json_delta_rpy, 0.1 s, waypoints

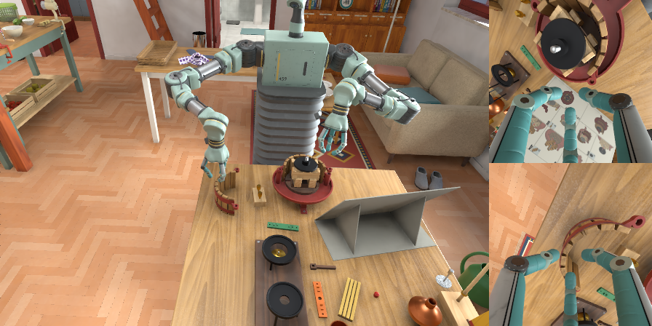R 501 -305 141, 1 0 -100, -3 100 0, 38, tips 0 -27 146, 23 14 147, -23 13 146. L 430 138 243, 27 -13 -95, -94 16 -29, 30, tips 0 23 146, 20 -12 147, -20 -12 146. Base. Camera 1449 -179 940, -79 -2 -61, -4 100 3

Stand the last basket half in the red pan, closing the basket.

{"right": {"position": {"x": 0.7, "y": -2.3, "z": -13.9}, "rotation": {"roll": 0.2, "pitch": 0.1, "yaw": 0.6}, "grip": 0.26, "thumb": {"thumb_x": 0.0, "thumb_y": 0.3, "thumb_z": -0.5}, "index": {"index_x": 0.5, "index_y": -0.3, "index_z": -0.3}, "middle": {"middle_x": -0.4, "middle_y": 0.2, "middle_z": 0.2}}, "left": {"position": {"x": 23.3, "y": 45.2, "z": 15.2}, "rotation": {"roll": -1.2, "pitch": -6.2, "yaw": -5.0}, "thumb": {"thumb_x": 0.0, "thumb_y": -0.2, "thumb_z": -0.2}, "index": {"index_x": -0.2, "index_y": 0.0, "index_z": 0.0}, "middle": {"middle_x": -0.1, "middle_y": 0.0, "middle_z": 0.1}}, "base": {"forward": 0.1, "left": 0.0, "turn_left": 0.0}}
